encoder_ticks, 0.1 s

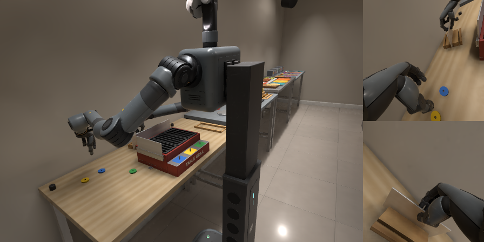R joints 32 15 -36 61 13 -41 27, 694 -105 105, 9 2 -100, 97 23 9, 10, tips 17 34 124, 25 61 124, 6 60 125, -13 41 67. L joints 21 47 -24 86 63 -54 -20, 620 308 169, 0 0 -100, -81 59 0, 52, tips 17 -12 124, 27 -81 125, 6 -81 124, -13 -40 66. Torso joints 875. Base. Camera -381 810 656, 57 -75 -33, -81 -58 -6
2417,2214,1635,2745,2197,1579,2360,10,17,34,124,25,61,124,6,60,125,-13,41,67,2290,2581,1772,3028,2765,1431,1817,52,17,-12,124,27,-81,125,6,-81,124,-13,-40,66,875,0,0,2048

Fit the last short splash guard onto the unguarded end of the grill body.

2416,2210,1633,2736,2192,1588,2362,2,17,39,124,25,58,124,6,55,125,-13,41,67,2290,2581,1772,3028,2765,1431,1817,52,17,-12,124,27,-81,125,6,-81,124,-13,-40,66,875,0,0,2048
